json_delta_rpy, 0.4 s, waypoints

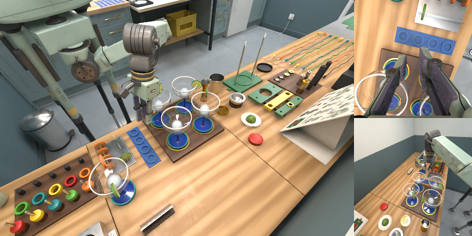R 646 -29 195, 0 -19 -98, -100 3 -1, 21. Base. Camera 986 -236 605, -46 49 -74, 76 64 -5

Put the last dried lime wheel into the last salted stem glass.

{"arm": {"position": {"x": -29.1, "y": -99.6, "z": -85.6}, "rotation": {"roll": -4.4, "pitch": 0.5, "yaw": -11.7}}}
